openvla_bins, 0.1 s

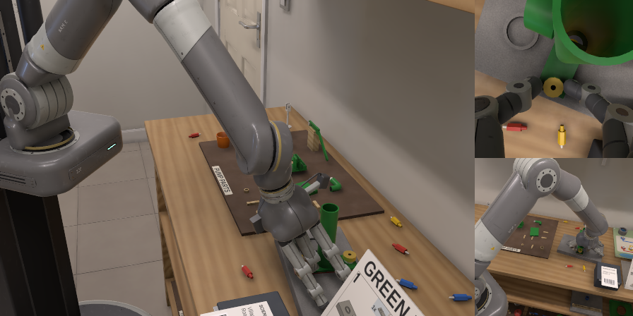R 122 191 968, 29 75 60, 46 44 -77, 25, tips 0 -27 175, 30 121 160, 0 22 177, -30 120 161. Camera 675, 0 -89 -46

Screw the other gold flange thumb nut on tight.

129 128 128 127 88 107 16 128 132 126 128 125 131 128 122 126 128 125 130
